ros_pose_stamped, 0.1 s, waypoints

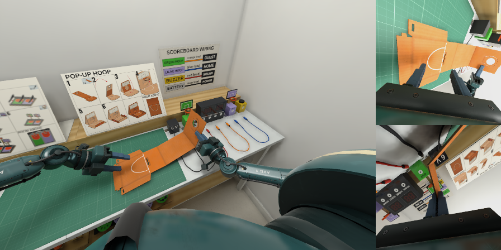R 493 -223 111, 99 16 0, -15 92 36, 2. L 477 132 71, 10 -70 -71, 9 -70 71, 60. Base. Camera 108 -29 545, 70 -26 -66, -34 -94 0
right_pose: {position: {x: 0.4927, y: -0.2230, z: 0.1113}, orientation: {x: 0.074, y: 0.703, z: 0.187, w: 0.682}}
right_gripper: {position: 0.0020}
left_pose: {position: {x: 0.4767, y: 0.1320, z: 0.0713}, orientation: {x: 0.922, y: 0.061, z: 0.031, w: 0.382}}
left_gripper: {position: 0.0604}
base: {forward: 0.0000, left: 0.0000, turn_left: 0.000}

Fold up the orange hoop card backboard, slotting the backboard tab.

right_pose: {position: {x: 0.4929, y: -0.2239, z: 0.1113}, orientation: {x: 0.073, y: 0.703, z: 0.186, w: 0.682}}
right_gripper: {position: 0.0016}
left_pose: {position: {x: 0.4768, y: 0.1382, z: 0.0626}, orientation: {x: 0.920, y: 0.081, z: 0.032, w: 0.381}}
base: {forward: 0.0001, left: -0.0004, turn_left: -0.001}
